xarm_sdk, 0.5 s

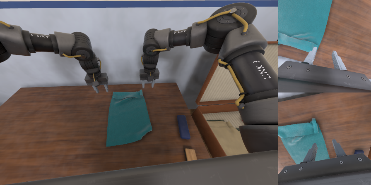R 564 -111 272, 0 0 -100, 2 -100 0, 51. L 551 188 272, 0 0 -100, -5 100 0, 50. Base. Head -6 49. Camera 128 -8 710, 66 -7 -75, -10 -100 0
right.set_servo_cartesian([564.0, -110.8, 272.1, -180.0, 0.0, 1.2])
right.set_gripper_position(392)
left.set_servo_cartesian([550.9, 187.5, 271.5, -179.9, 0.1, -177.0])
left.set_gripper_position(390)
base.move(0.0, 0.0, 0.0)
head.move(-5.7, 48.8)

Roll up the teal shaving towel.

right.set_servo_cartesian([567.9, -106.3, 257.1, -179.9, 0.1, -16.7])
left.set_servo_cartesian([556.1, 183.1, 256.9, -180.0, 0.1, -163.4])
left.set_gripper_position(413)
